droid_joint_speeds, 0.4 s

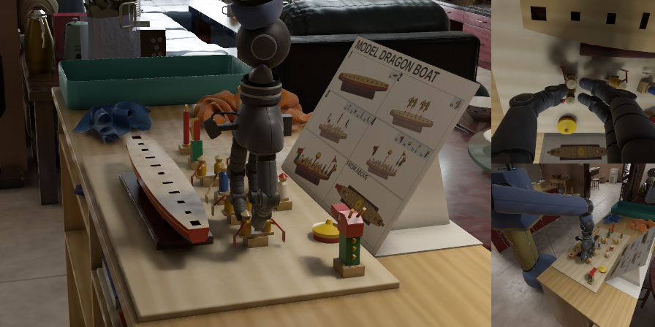R joints 114 49 -125 104 -68 12 73, 759 -369 64, 1 5 -100, 36 93 5, 17, tips 0 -19 176, 15 20 177, -15 20 177. Torso joints 628. Camera 41 -1227 525, 60 73 -32, 78 -62 2

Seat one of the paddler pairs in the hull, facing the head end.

[-0.03, 0.00, 0.00, 0.00, 0.02, -0.02, 0.00, 0.87, 0.000, -0.005, 0.003, 0.000, 0.003, 0.002, 0.000, 0.000, 0.003, 0.000]
